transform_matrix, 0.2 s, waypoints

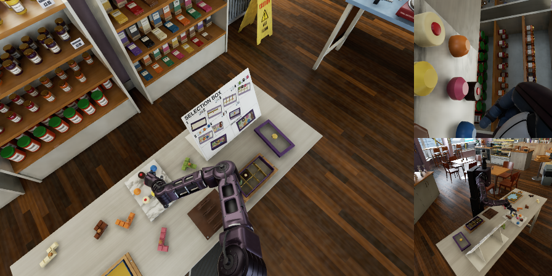R 540 -281 68, 25 -57 -79, 93 36 3, 23, tips 13 14 105, 12 64 105, 6 37 62, -8 34 56, -18 33 50. Base. Camera 152 -210 1008, 26 -35 -90, -88 -48 -6
matrix: -0.266 0.931 0.249 0.540 0.739 0.363 -0.567 -0.281 -0.619 0.033 -0.785 0.068; gripper: 0.023; thumb: 0.013 0.014 0.105; index: 0.012 0.064 0.105; middle: 0.006 0.037 0.062; ring: -0.008 0.034 0.056; little: -0.018 0.033 0.050
base: 0.000 0.000 0.000

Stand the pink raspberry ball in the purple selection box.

matrix: -0.299 0.914 0.273 0.548 0.728 0.403 -0.555 -0.271 -0.618 0.033 -0.786 0.068; gripper: 0.027; thumb: 0.013 0.011 0.105; index: 0.013 0.067 0.105; middle: 0.005 0.037 0.062; ring: -0.008 0.034 0.055
